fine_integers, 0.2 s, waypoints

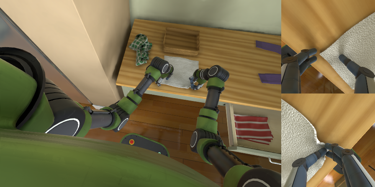R 603 -165 762, -4 -4 -100, -64 -77 5, 0, tips 0 -12 143, 12 -1 146, -12 0 145. L 570 40 763, -1 1 -100, 81 -58 -1, 56, tips 0 37 145, 12 -37 147, -12 -37 147. Base. Head 21 65. Camera 89 22 1544, 39 15 -91, 36 -93 0
60272,-16531,76180,29111,-10479,-331,0,0,-1233,14263,1151,-76,14602,-1152,-12,14502,57003,4030,76344,-27847,-14293,44,5625,0,3666,14502,1152,-3685,14655,-1152,-3654,14675,0,0,0,3645,11368

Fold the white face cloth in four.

60085,-16602,75780,29128,-10503,-319,0,0,1307,12866,1151,-2363,13197,-1151,-2002,13301,57003,4030,75744,-27824,-14288,60,5754,0,3725,14530,1151,-3624,14659,-1151,-3643,14678,25,-40,-1,3645,11368
